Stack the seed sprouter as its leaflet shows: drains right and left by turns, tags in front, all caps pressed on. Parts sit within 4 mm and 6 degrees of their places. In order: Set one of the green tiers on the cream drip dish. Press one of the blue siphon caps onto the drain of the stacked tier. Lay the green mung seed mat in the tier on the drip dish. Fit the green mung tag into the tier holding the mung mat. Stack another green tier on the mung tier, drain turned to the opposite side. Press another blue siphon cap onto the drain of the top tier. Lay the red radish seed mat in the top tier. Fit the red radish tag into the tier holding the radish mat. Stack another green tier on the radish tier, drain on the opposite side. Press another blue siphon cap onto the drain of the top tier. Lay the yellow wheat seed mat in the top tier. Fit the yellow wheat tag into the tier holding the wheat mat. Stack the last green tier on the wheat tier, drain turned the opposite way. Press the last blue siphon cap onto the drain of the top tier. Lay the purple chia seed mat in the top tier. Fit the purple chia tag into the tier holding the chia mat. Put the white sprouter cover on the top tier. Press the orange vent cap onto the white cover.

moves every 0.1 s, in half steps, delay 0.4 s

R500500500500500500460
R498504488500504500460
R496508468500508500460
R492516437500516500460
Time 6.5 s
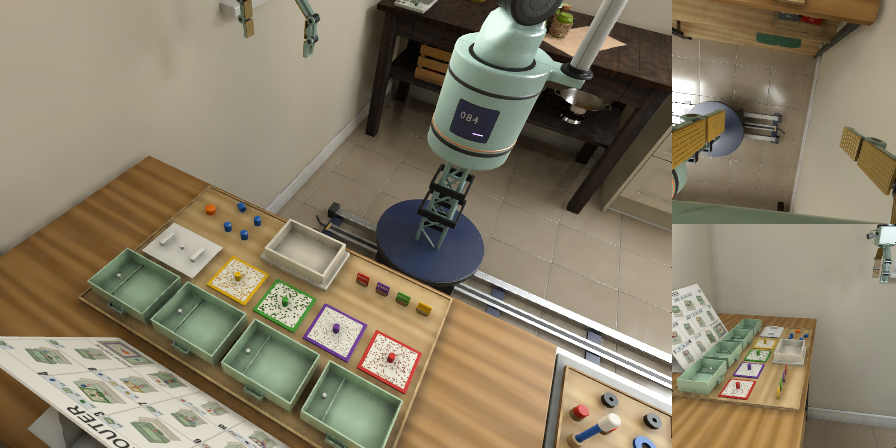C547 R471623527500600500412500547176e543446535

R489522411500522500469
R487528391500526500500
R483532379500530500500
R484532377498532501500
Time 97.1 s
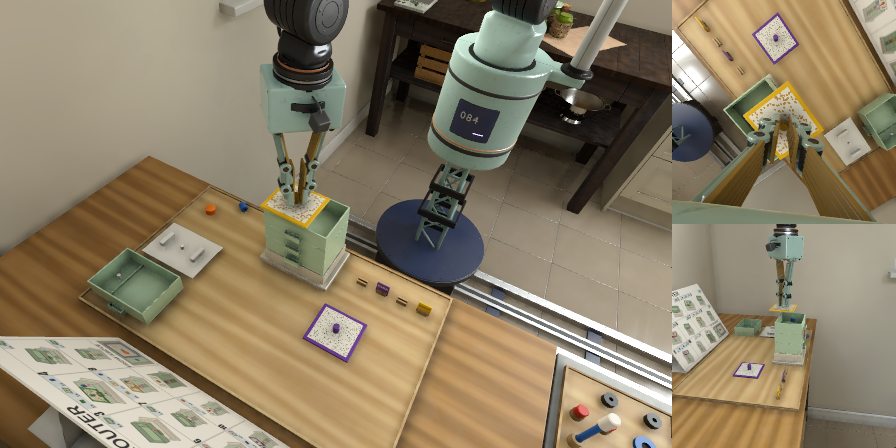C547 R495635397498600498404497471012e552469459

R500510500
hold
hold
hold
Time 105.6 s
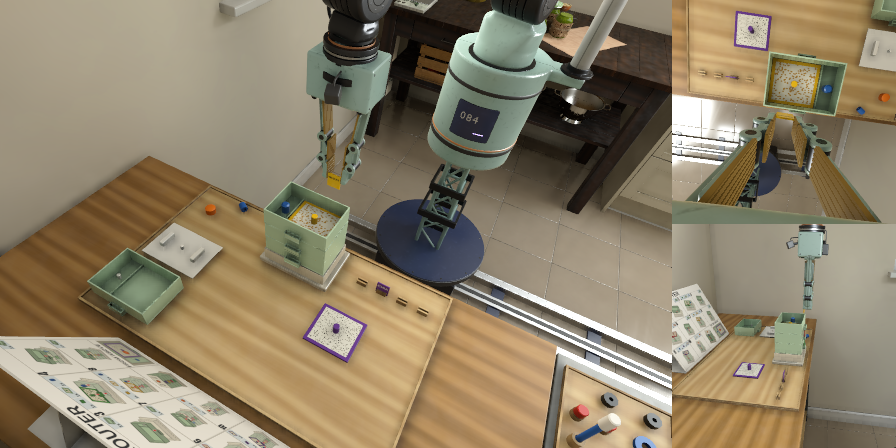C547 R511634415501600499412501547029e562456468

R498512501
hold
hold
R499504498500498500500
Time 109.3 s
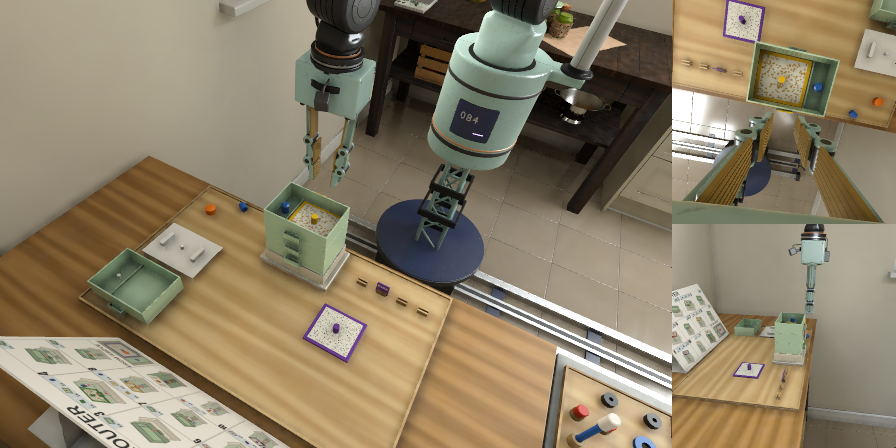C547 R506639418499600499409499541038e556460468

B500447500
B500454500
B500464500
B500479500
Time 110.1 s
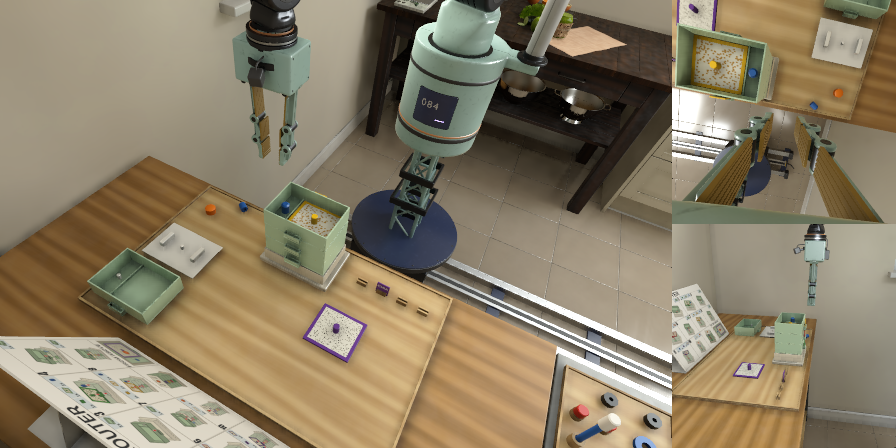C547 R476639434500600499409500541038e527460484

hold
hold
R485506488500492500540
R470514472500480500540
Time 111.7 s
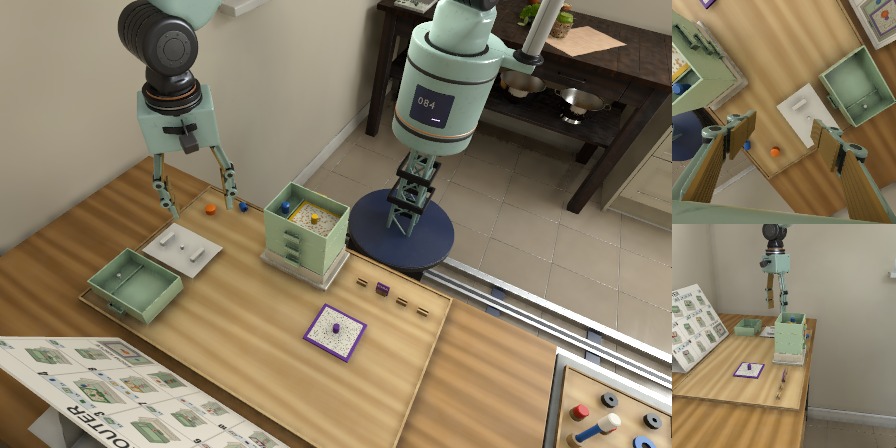C547 R440655401503600502407503465101e505493466

R427536432493454504500
R435538439493458504500
R454542458496468506500
R475544477496478506500
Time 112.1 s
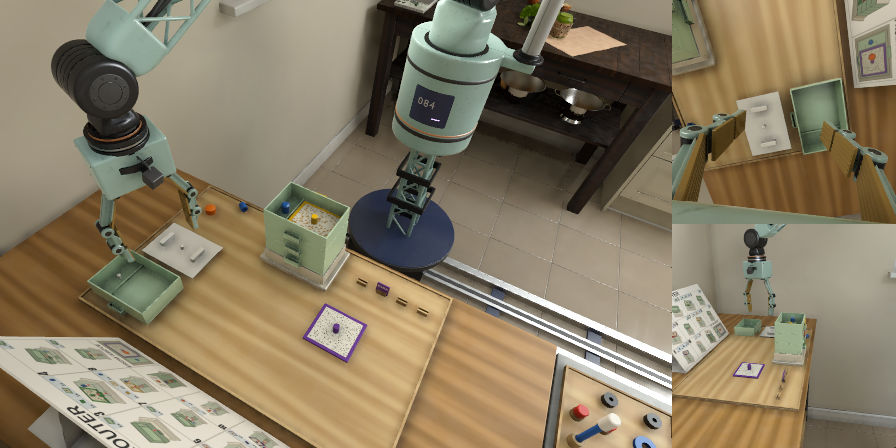C547 R422663385502600502428503431124e495518456

R491532491496488506500
hold
hold
R500500500498500501500
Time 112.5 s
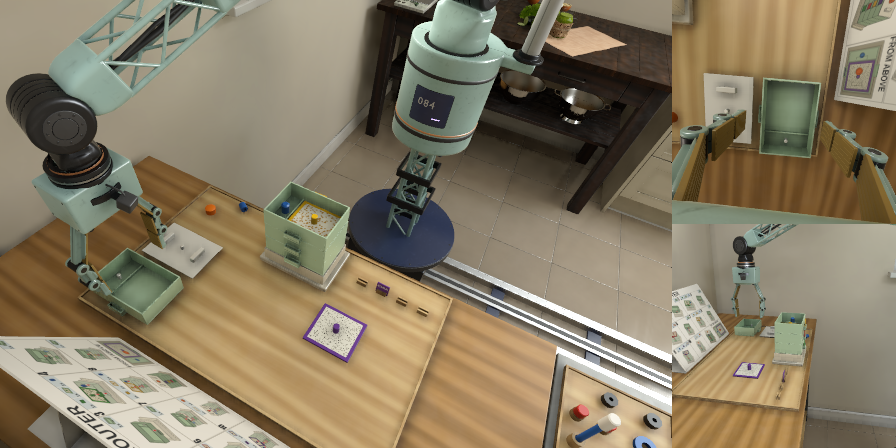C547 R412670375502600502448502414124e489544451

hold
hold
R499506498
R499518498
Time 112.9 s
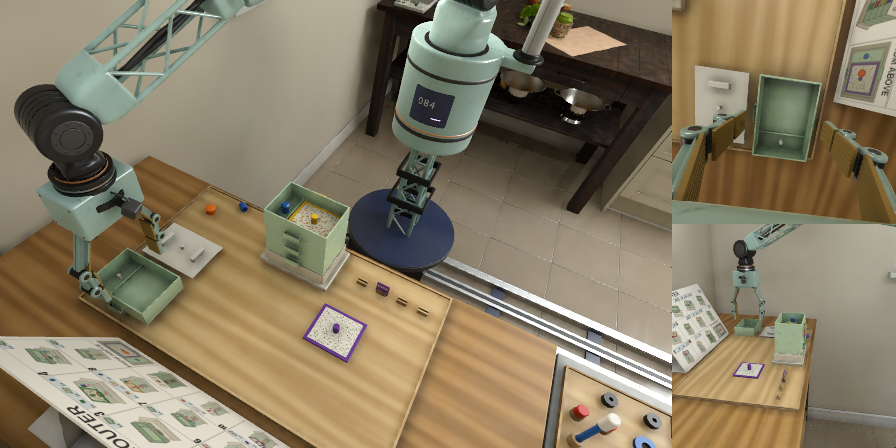C547 R410674374500600500453500412124e489546450

R499530498
R498532501
R498532501
R500528500
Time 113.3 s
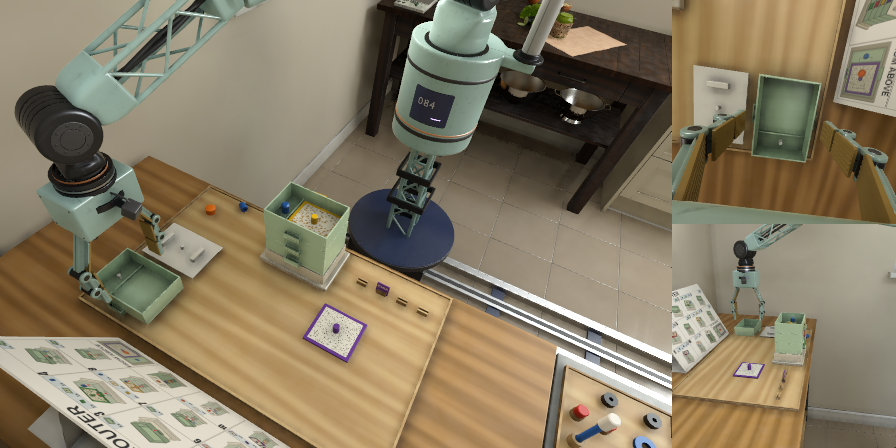C547 R410675374500600500453500412124e489547451

R502518499
R500508500
hold
R500500500500500500473
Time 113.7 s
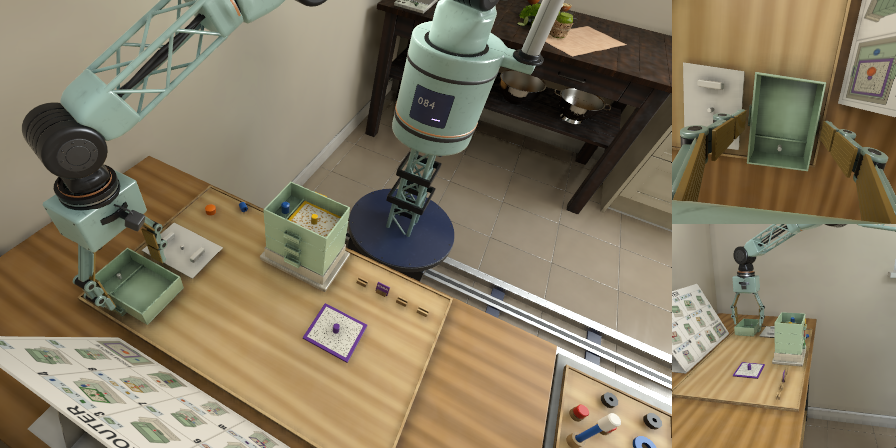C547 R410682374500600500453500412124e488552450

hold
hold
hold
hold
hold
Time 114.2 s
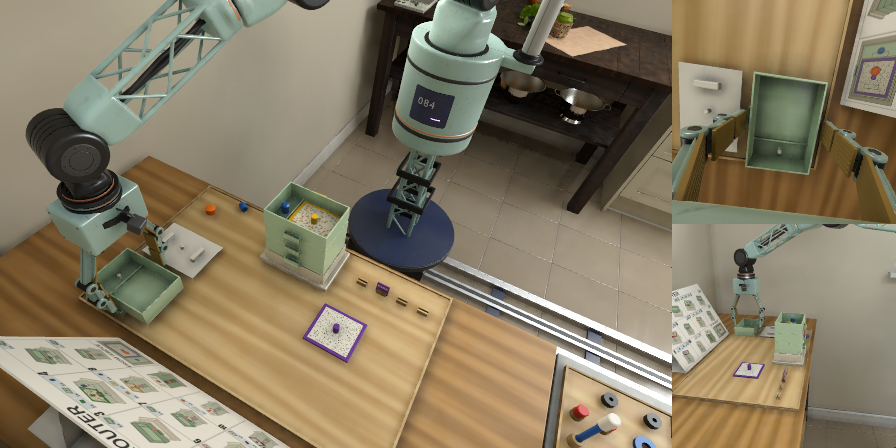C547 R410683374500600500453500412124e488553450

hold
hold
R500480500498510501500
R500458500498520501500
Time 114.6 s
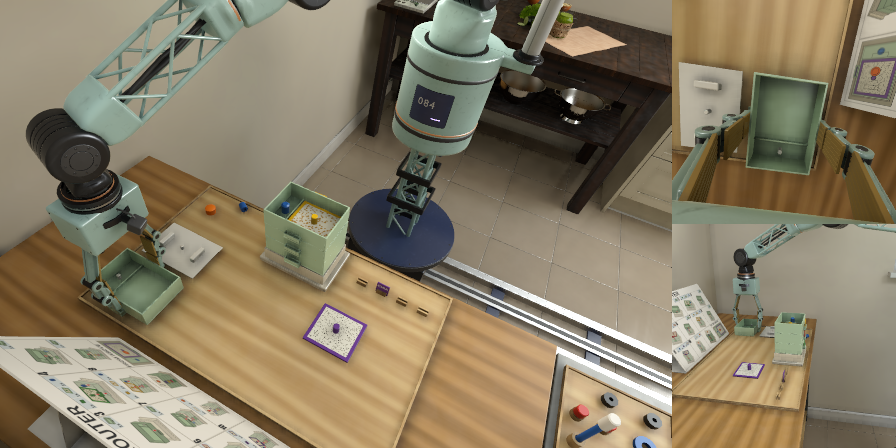C547 R410683373500600500453500412104e488553450

R500424500500540500500
R500406500502556499500
R505394503502566499500
R510392505502572499500
R524402509501574497500
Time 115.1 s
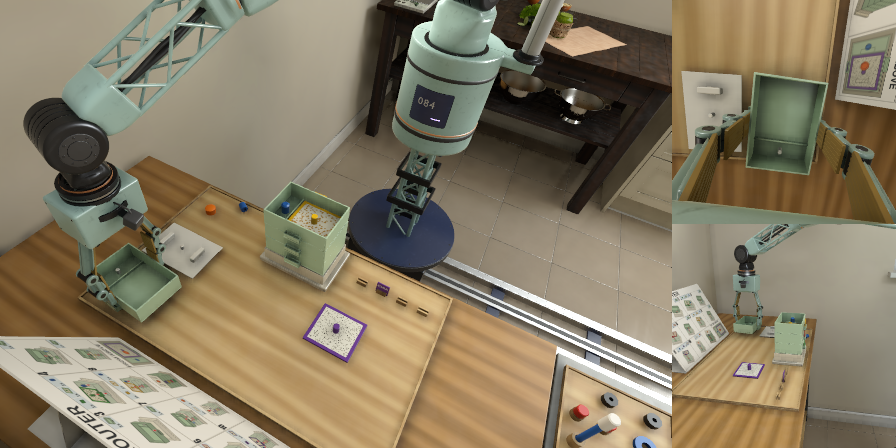C547 R410677373499600499444499417104e489549450

R540418512501574497500
R563434519501574497500
R580446526501574497500
R595460532503572497500
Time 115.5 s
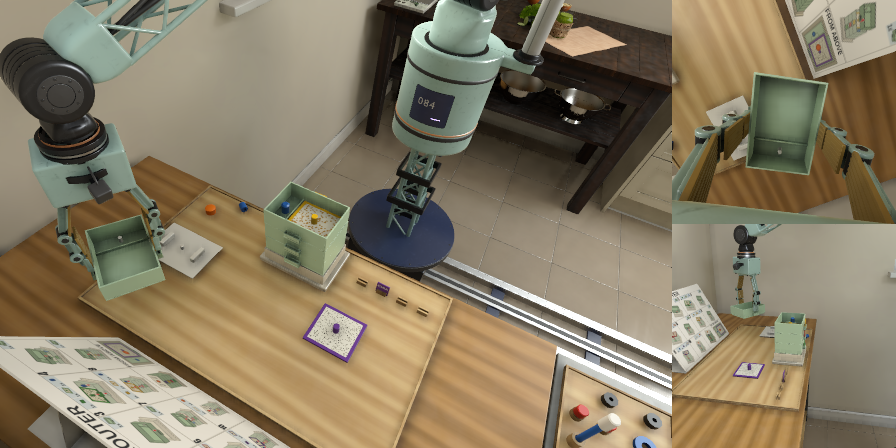C547 R412656374499600499411498455104e492534453

R606466534503572497500
R609472535503574497500
R609472535503574495500
R609472535503574495500
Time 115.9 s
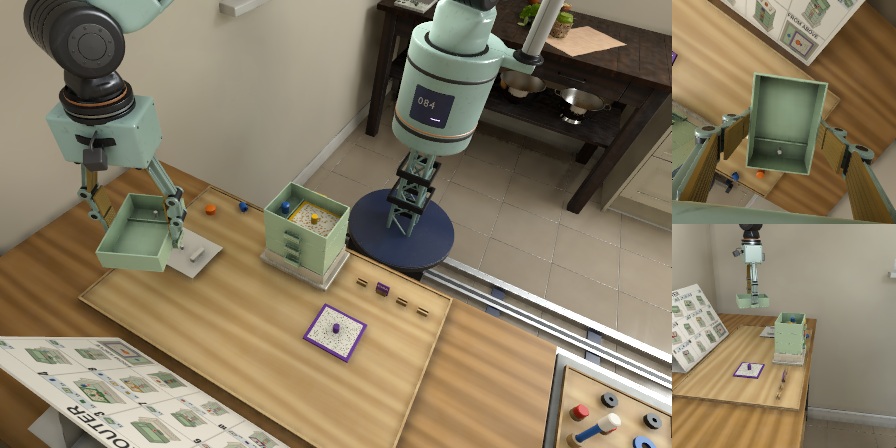C547 R426643379498600498400498509104e500511456

R609472535504574494500
R611472535504572494500
R608474533503572495500
R609474535503574495500
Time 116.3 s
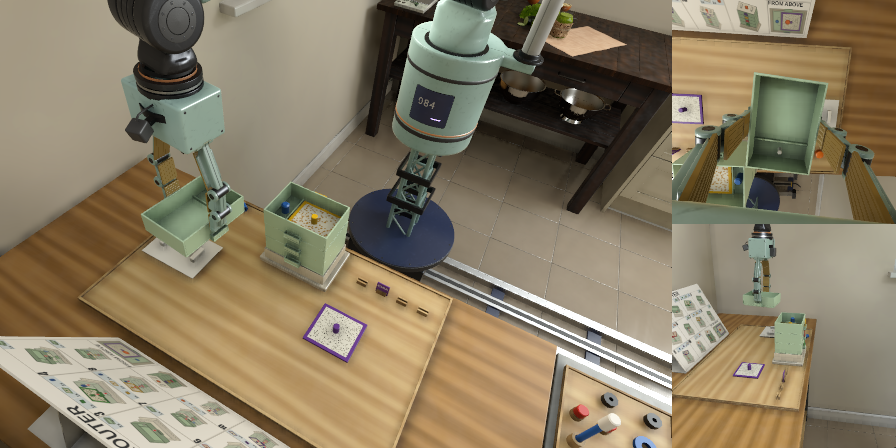C547 R446637385497600498416499555104e514489461

R607472536503574495500
R604476535503572495500
R599486530503572495500
R578510525503570495500
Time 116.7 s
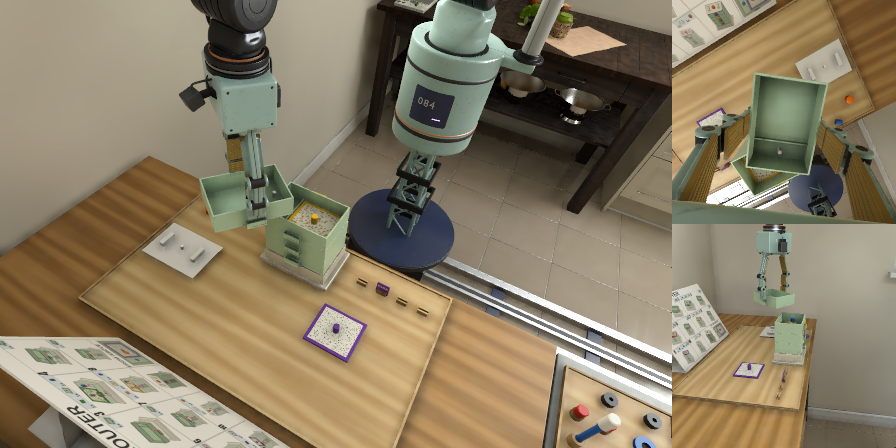C547 R469632393498600499458500591104e528473466

R549534515503564495500
R523548507503546495500
R509544501501528496500
R502526499499512498500
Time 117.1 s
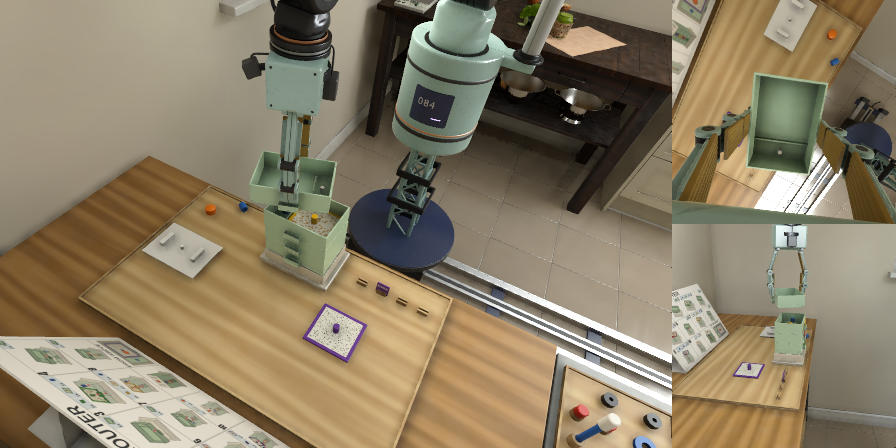C547 R493627401498600499518501598104e541460471

R500508500
hold
hold
hold
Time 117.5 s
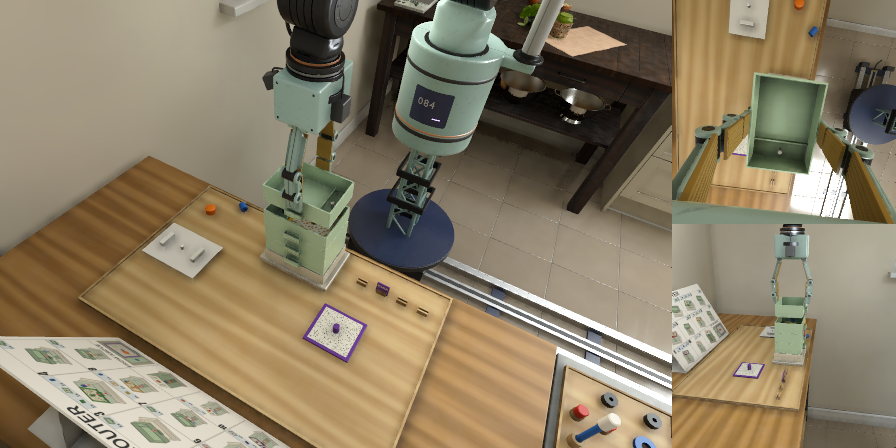C547 R498636402501600501547499588104e541463468

hold
R499510498
R499518498
R499522498
R501518502
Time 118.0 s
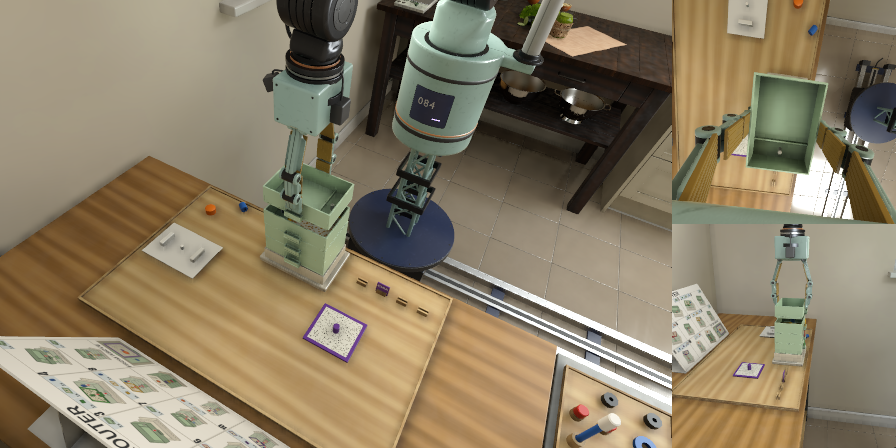C547 R498636402500600500547499588104e541463467

R501516502
R500514500
hold
hold
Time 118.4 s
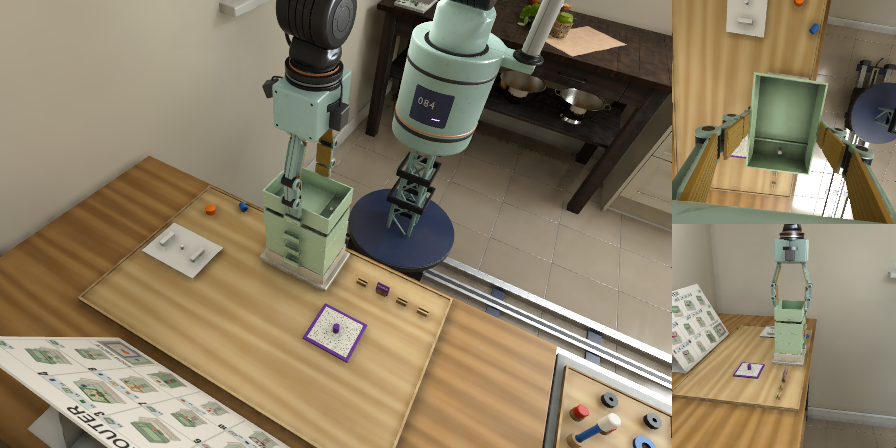C547 R498639402501600501547499588104e540465466

R500500500500500500500
hold
R501500502500500500514
hold
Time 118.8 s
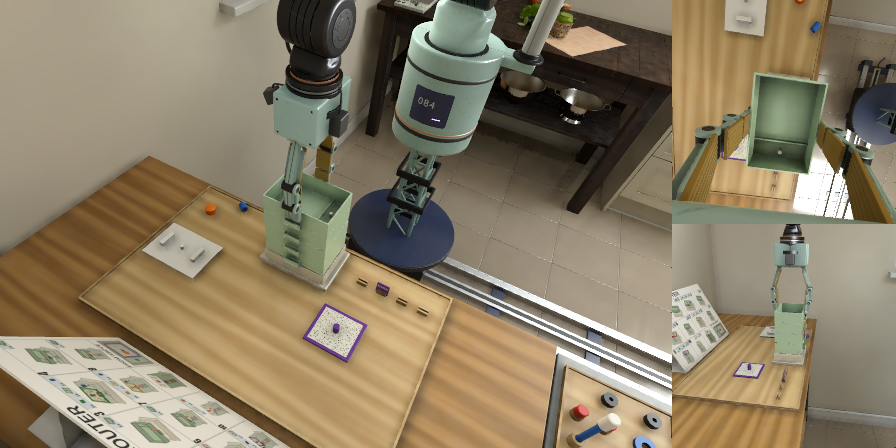C547 R498642402500600500547500588104e539466465

hold
hold
hold
hold
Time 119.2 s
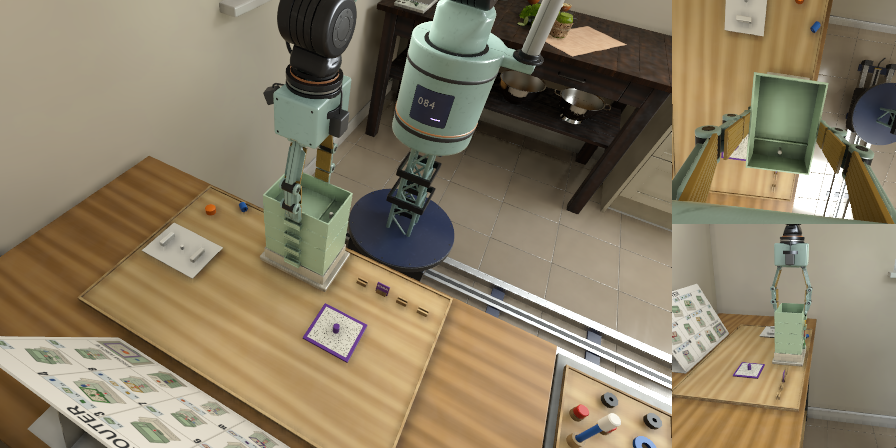C547 R498642402500600500547500588104e539466465

hold
hold
R500482500500498500500
R496460501500492500500
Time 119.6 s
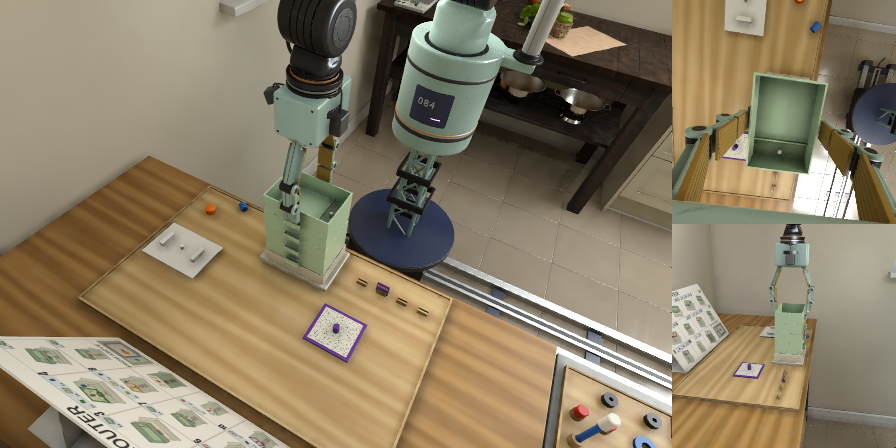C547 R498642402500600500547500588118e539466465

R485442511500480500500
R470442525500466500500
R446462546500458500500
R425484565502456499460
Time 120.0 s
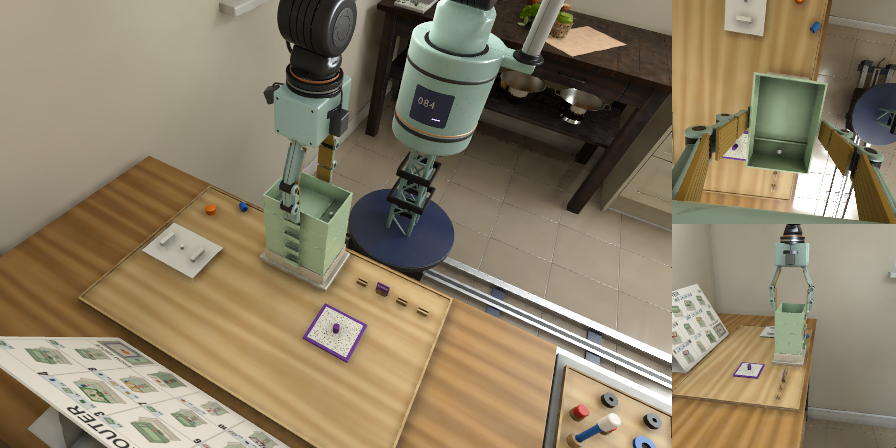C547 R498641402500600500546500589118e540466465

R408504577502454499460
R403508583502452499460
R404508585500452500460
R403514583501452502460
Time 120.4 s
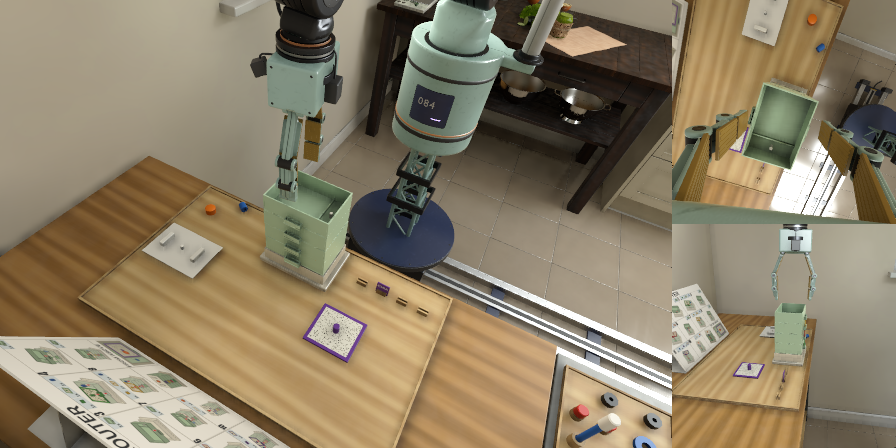C547 R492629407499600500525500597118e539459473

R412534576501448504460
R427558565503444503466
R449590542503446503500
R472612522501446504500
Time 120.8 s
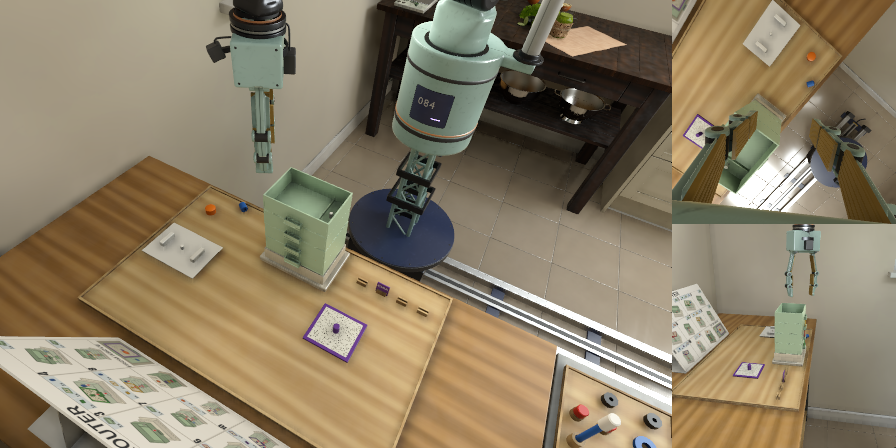C547 R472630424501600499490501600082e527460483

R490626508501448504500
R498628501501452504500
R501624497499456504500
R502612499499460504500
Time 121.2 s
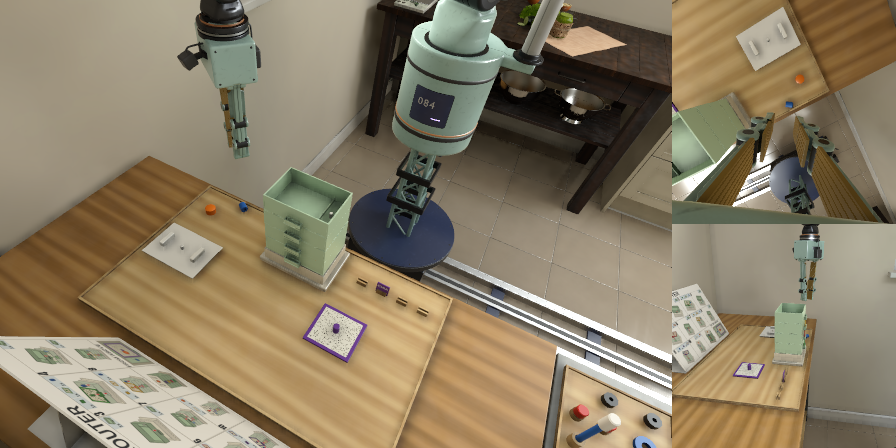C547 R456642438502600499453501588034e513467487

R502586499499470504500
R501560497499482503500
R501530497499492503500
hold
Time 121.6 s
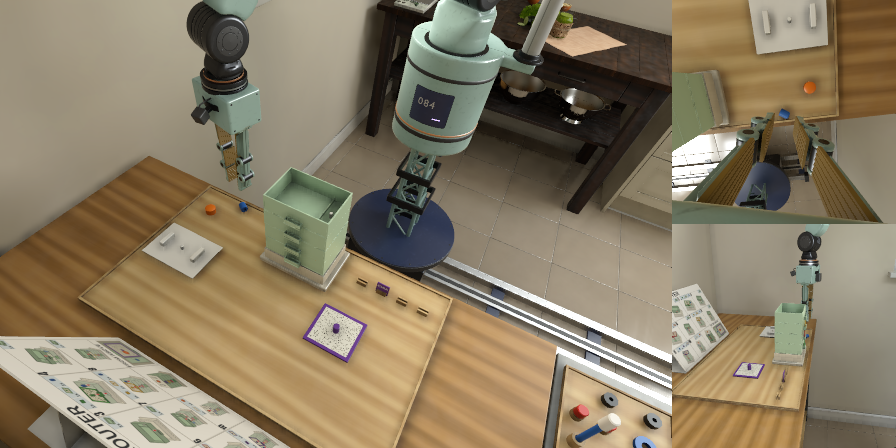C547 R455668439501600500424501565034e502484479

hold
hold
R500514500
R500526500
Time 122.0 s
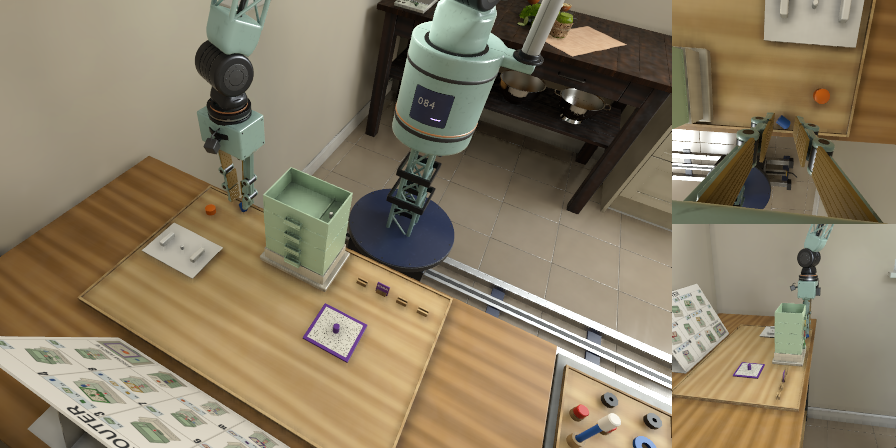C547 R455682439500600500415500553034e497493474

R500534500
R500530500
R500518500
hold
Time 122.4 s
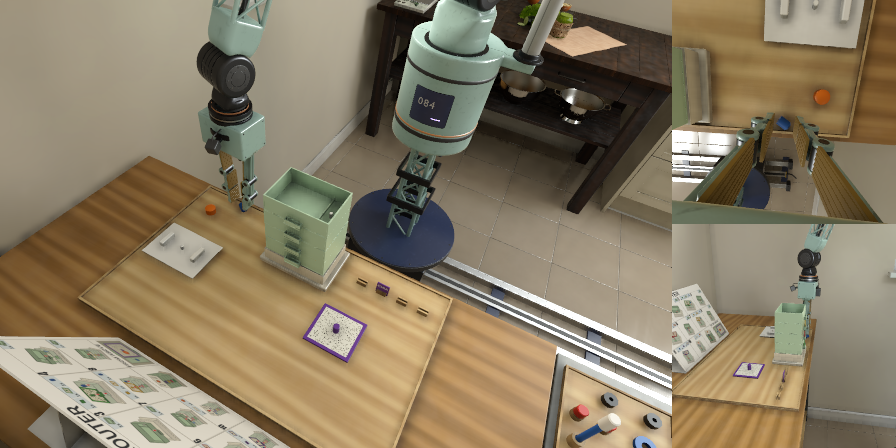C547 R455683439500600500415500553034e497494474

hold
R500500500500500500466
hold
hold
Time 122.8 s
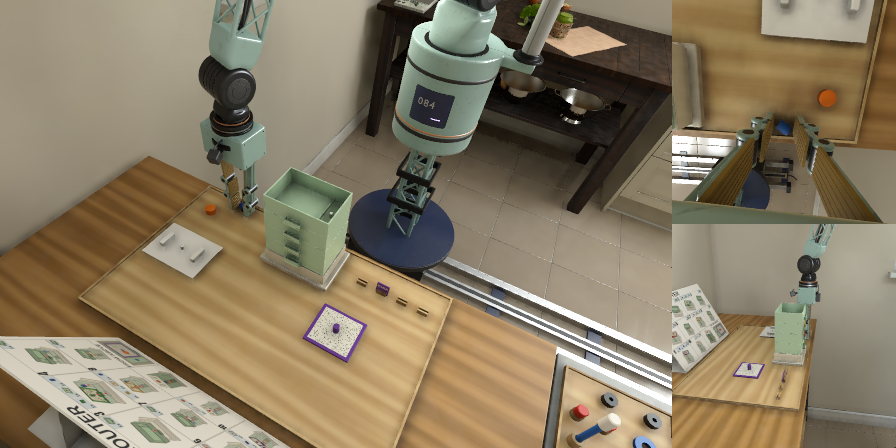C547 R455689439500600500415500553034e495498472

hold
hold
hold
hold
hold
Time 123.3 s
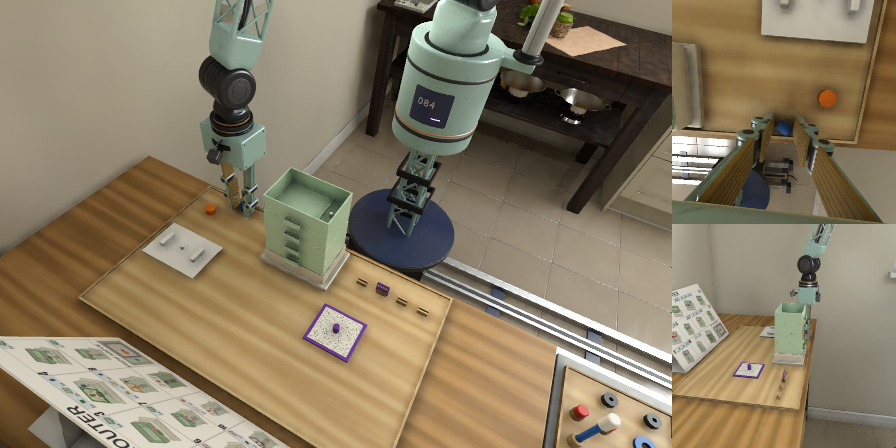C547 R455689439500600500415500553034e495498472

hold
hold
R499482498
R496466493
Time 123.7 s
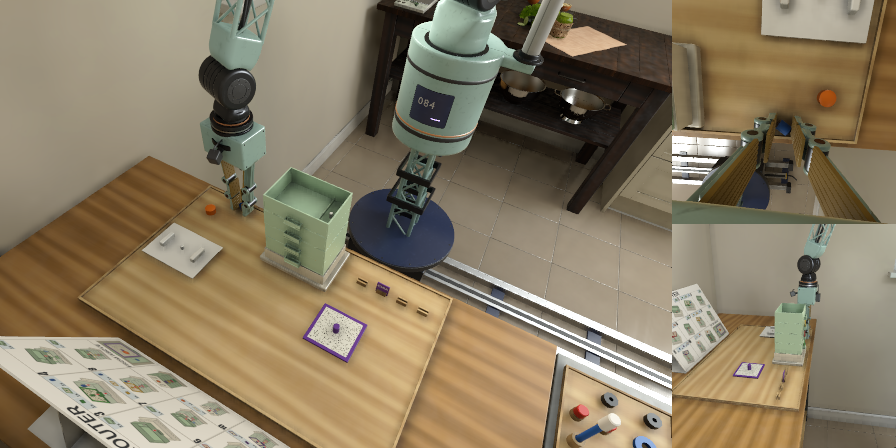C547 R455689439500600500415500553025e495498472

R489464479
R482482466
R484508470
R490524482
R496524493
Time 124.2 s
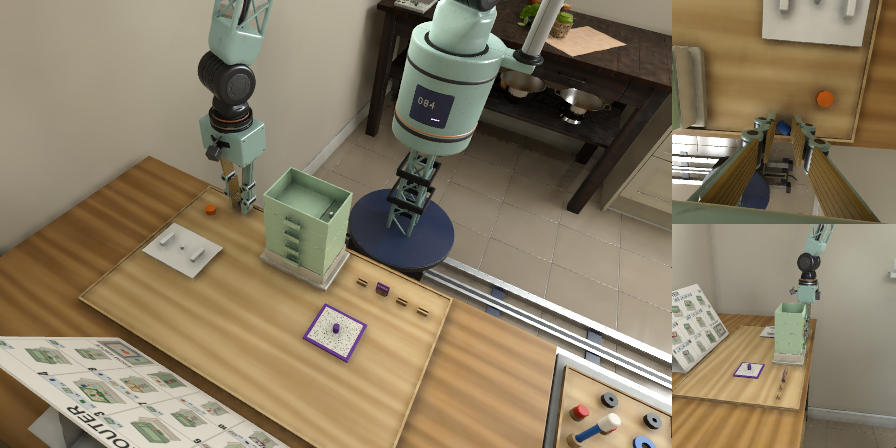C547 R454685438499600500415499553025e496495473

R499508498
hold
hold
R500506500
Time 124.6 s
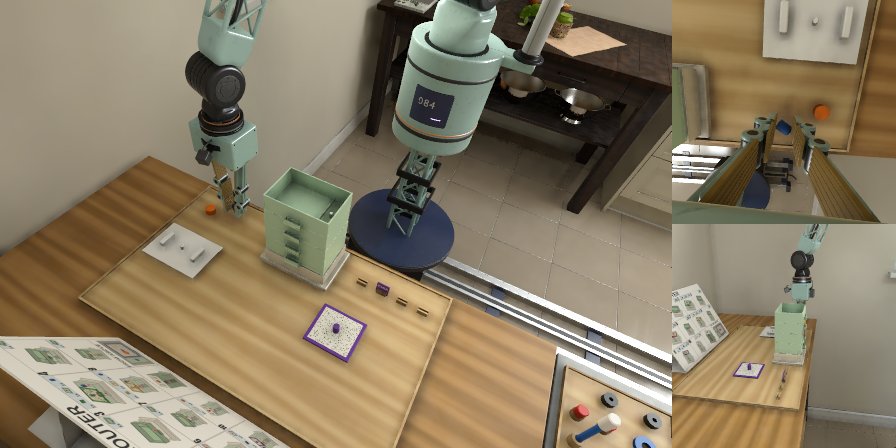C547 R452684433501600501415500553025e496498470

R497510499
R497514499
R500512500500500500510
hold
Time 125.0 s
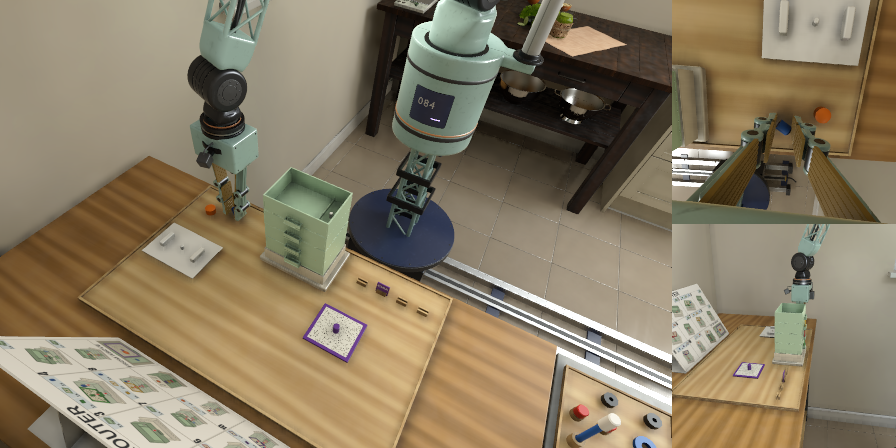C547 R451686433500600500415500553025e496499470

hold
hold
hold
hold
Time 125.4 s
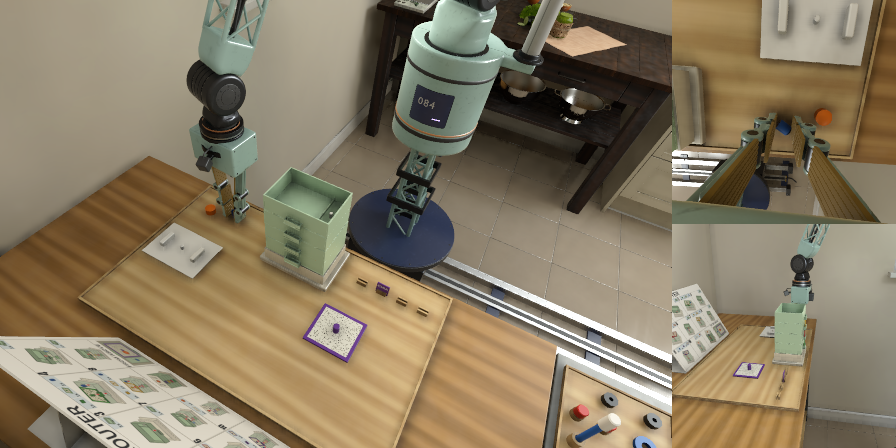C547 R451688432500600501415500553025e495501469

R500482500498496501500
R500460500496490501500
R501434502491478505500
R499424503487464506491
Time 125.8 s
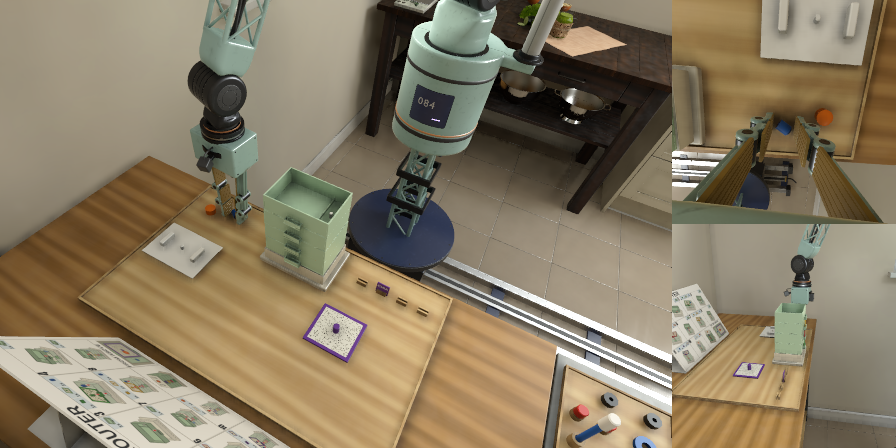C547 R451689432500600500415500553035e495501469

R499430504485460505500
R497444505486462503500
R497460505488466502500
R496468506487468500500
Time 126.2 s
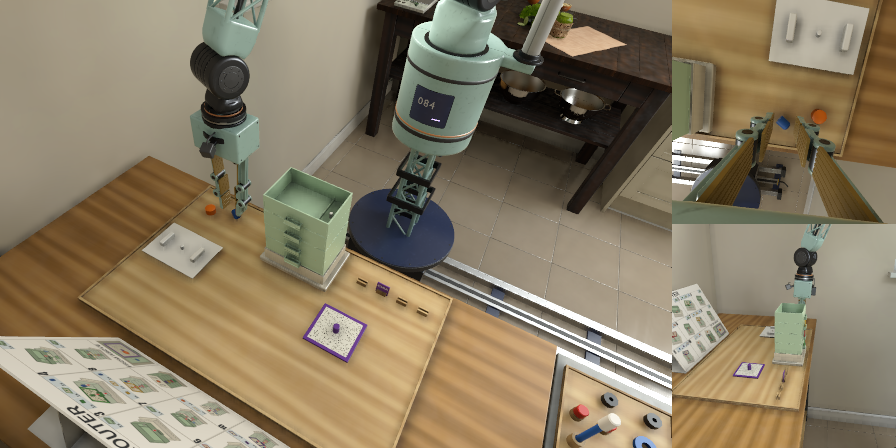C547 R451679433497600496409499542035e498494473

R498478507487468500500
R496488508487468498500
R496494508487468498500
R496506508484466497500
